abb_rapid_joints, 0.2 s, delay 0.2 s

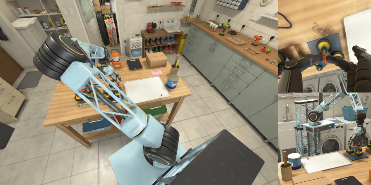R joints -34 48 -54 97 44 59 95, 750 -21 1029, -1 0 -100, -64 -77 0, 9, tips 0 -19 158, 30 95 176, 0 14 160, -30 95 176. Torso joints 565. Camera 4 160 1713, 54 -37 -76, -56 -83 0
MoveAbsJ [-34.2,48.0,-53.6,97.2,44.2,59.0,95.0], vmax, fine, tool0;
g_MoveTo 9.1;
Set_thumb [0.0,-18.6,158.1];
Set_index [30.3,95.2,175.7];
Set_middle [0.0,13.8,159.7];
Set_ring [-30.3,94.6,176.1];
Set_torso [564.9];

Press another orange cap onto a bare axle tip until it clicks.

MoveAbsJ [-33.5,49.3,-52.0,97.9,45.5,56.9,94.2], vmax, fine, tool0;
g_MoveTo 0.0;
Set_thumb [0.0,-13.6,155.1];
Set_index [30.3,94.9,175.9];
Set_middle [0.0,5.9,155.7];
Set_ring [-30.3,94.7,176.0];
